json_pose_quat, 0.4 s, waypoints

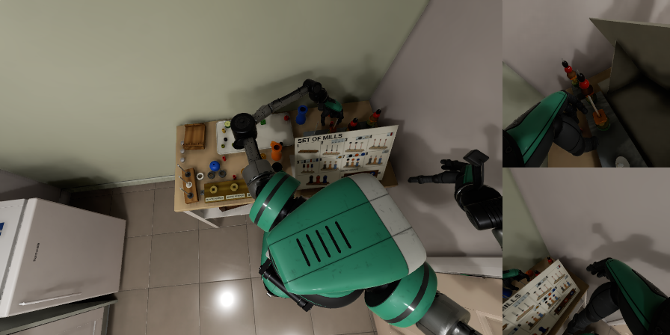R 329 -109 439, 16 52 -84, 87 -47 -13, 96, tips 15 -12 123, 21 106 124, 4 106 125, -13 107 122, -28 104 102. L 532 228 121, -21 -17 -96, -66 75 1, 32, tips 15 -14 125, 15 -79 125, 6 -45 69, -10 -41 61, -21 -39 55. Base. Camera -104 110 1070, 24 28 -93, 59 -80 -9
{"right": {"position": [0.329, -0.109, 0.439], "rotation": [0.195, -0.833, -0.474, -0.208], "gripper": 0.096, "thumb": [0.015, -0.012, 0.123], "index": [0.021, 0.106, 0.124], "middle": [0.004, 0.106, 0.125], "ring": [-0.013, 0.107, 0.122], "little": [-0.028, 0.104, 0.102]}, "left": {"position": [0.532, 0.228, 0.121], "rotation": [0.131, 0.348, -0.927, 0.045], "gripper": 0.032, "thumb": [0.015, -0.014, 0.125], "index": [0.015, -0.079, 0.125], "middle": [0.006, -0.045, 0.069], "ring": [-0.010, -0.041, 0.061], "little": [-0.021, -0.039, 0.055]}, "base": [0.000, 0.000, 0.000]}

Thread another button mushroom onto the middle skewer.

{"right": {"position": [0.328, -0.108, 0.439]}, "left": {"position": [0.457, 0.358, 0.154], "rotation": [0.127, 0.557, -0.819, 0.063], "gripper": 0.034, "thumb": [0.015, -0.013, 0.125], "index": [0.015, -0.080, 0.125], "middle": [0.006, -0.044, 0.074], "ring": [-0.010, -0.041, 0.065], "little": [-0.021, -0.039, 0.058]}}
